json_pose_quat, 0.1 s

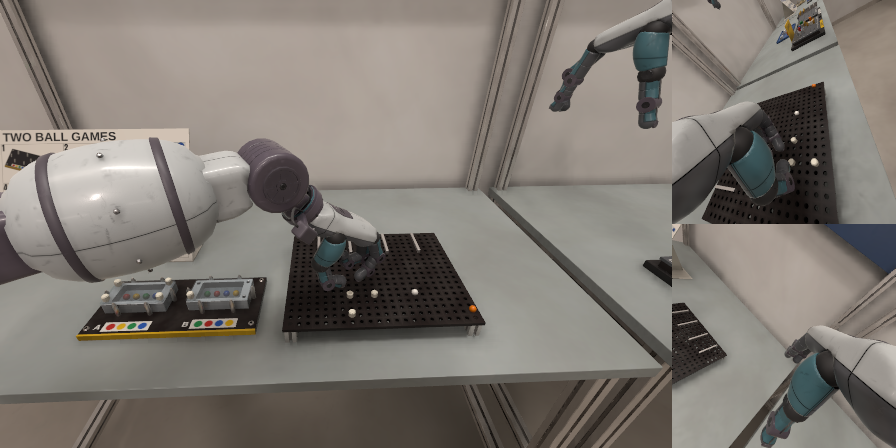R 602 -677 1137, 0 0 -100, 100 0 0, 119, tips 21 -14 152, 30 130 154, 6 130 155. L 649 -227 866, 0 0 -100, -12 99 0, 6, tips 24 -39 133, 27 -77 135, 9 -54 93. Base. Head -23 31. Camera 262 -36 1247, 79 -34 -52, -39 -92 0
{"right": {"position": [0.602, -0.677, 1.137], "rotation": [0.001, 0.707, 0.707, -0.001], "gripper": 0.119, "thumb": [0.021, -0.014, 0.152], "index": [0.030, 0.130, 0.154], "middle": [0.006, 0.130, 0.155]}, "left": {"position": [0.649, -0.227, 0.866], "rotation": [0.001, 0.062, -0.998, -0.002], "gripper": 0.006, "thumb": [0.024, -0.039, 0.133], "index": [0.027, -0.077, 0.135], "middle": [0.009, -0.054, 0.093]}, "base": [0.000, 0.000, 0.000], "head": [-0.405, 0.543]}

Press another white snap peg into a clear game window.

{"right": {"position": [0.603, -0.676, 1.138]}, "left": {"position": [0.648, -0.229, 0.854], "rotation": [-0.001, 0.066, -0.998, 0.002], "thumb": [0.024, -0.038, 0.133], "index": [0.026, -0.077, 0.135]}}
